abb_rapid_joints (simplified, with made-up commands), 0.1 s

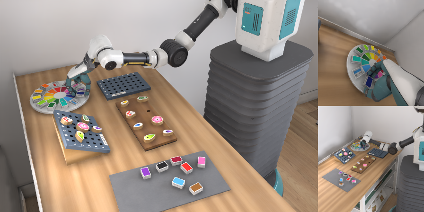R joints 50 6 62 -19 -77 38, 667 -349 32, 0 0 -100, 75 -67 0, 37, tips 15 20 124, 24 73 125, 6 73 125, -10 43 56, -22 42 51. Torso joints 274. Base. Camera 1050 650 703, -50 -64 -58, -79 62 1
MoveAbsJ [50.1,5.8,61.6,-18.7,-77.1,38.1], v10, fine, tool0;
g_MoveTo 37.4;
Set_thumb [14.8,20.4,124.2];
Set_index [23.9,72.9,125.2];
Set_middle [5.9,72.6,124.8];
Set_ring [-10.5,42.7,55.8];
Set_little [-22.2,42.3,50.6];
Set_torso [274.3];
Set_base [0.0,0.0,0.0];

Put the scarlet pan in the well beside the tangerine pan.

MoveAbsJ [50.1,5.8,61.8,-18.7,-77.3,38.0], v10, fine, tool0;
g_MoveTo 40.5;
Set_thumb [14.9,18.7,124.2];
Set_index [23.9,74.5,125.2];
Set_middle [5.9,74.2,124.8];
Set_ring [-10.5,41.1,61.4];
Set_little [-21.3,39.7,55.2];
